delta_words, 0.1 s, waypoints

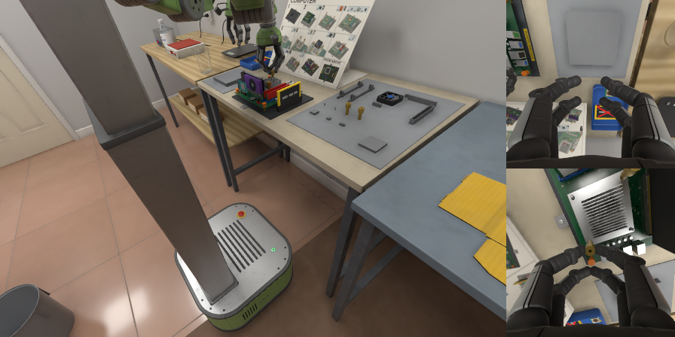R 31 322 946, 0 100 0, -96 0 -28, 9, tips 19 -13 146, 18 13 146, -18 5 143, -18 -6 143. L -90 241 1114, 0 100 0, -56 0 83, 28, tips 18 22 146, 18 -22 147, -18 -23 147, -18 22 146. Base. Camera 1193, -9 66 74, 99 13 0

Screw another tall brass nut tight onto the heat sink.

R right 6 up 2 away 1 cw 18 close 9t500512495i500481491m500490495r500510495 L right 0 tipaway 0 close 1i500501500m500500500r500499500 B500500500
